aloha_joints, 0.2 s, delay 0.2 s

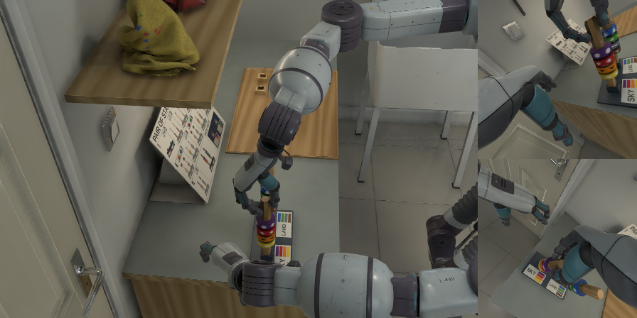R joints 103 -6 -93 69 72 -80 70, 684 322 240, -33 -4 -94, 94 12 -33, 21, tips 21 38 153, 34 78 154, 8 81 154. L joints 65 64 -55 74 119 -48 -61, 765 486 145, 17 -18 -97, -67 70 -25, 119, tips 22 14 152, 30 -130 154, 6 -130 154. Torso joints 526. Base. Camera 601 1229 1225, 12 -73 -67, -99 -12 -4
[1.128, 1.121, -0.959, 1.293, 2.069, -0.838, -1.064, 1.00, 0.022, 0.014, 0.152, 0.030, -0.130, 0.154, 0.006, -0.130, 0.154, 1.806, -0.112, -1.625, 1.206, 1.261, -1.399, 1.229, 0.18, 0.021, 0.038, 0.153, 0.034, 0.078, 0.154, 0.008, 0.081, 0.154, 0.526, 0.000, 0.000, 0.000]

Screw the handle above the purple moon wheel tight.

[1.127, 1.120, -0.959, 1.292, 2.069, -0.838, -1.065, 1.00, 0.022, 0.014, 0.152, 0.030, -0.130, 0.154, 0.006, -0.130, 0.154, 1.807, -0.158, -1.633, 1.167, 1.268, -1.583, 1.832, 0.05, 0.023, 0.061, 0.145, 0.032, 0.068, 0.151, 0.008, 0.069, 0.150, 0.527, 0.000, 0.000, 0.000]
